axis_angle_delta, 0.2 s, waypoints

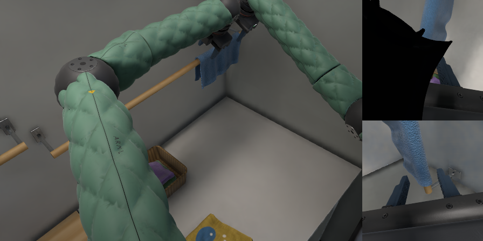R 1124 -119 452, 48 14 -87, 75 44 49, 54. L 1047 4 453, 48 14 -86, -75 -44 -49, 56. Base. Camera 130 243 1037, 71 -9 -70, -21 -97 -10

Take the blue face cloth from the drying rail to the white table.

right position: 1.2 0.5 -1.4; rotation: -0.54 0.84 0.00 7.2
left position: 1.3 0.3 -1.2; rotation: -0.49 0.87 0.00 6.6; gripper: 5.3
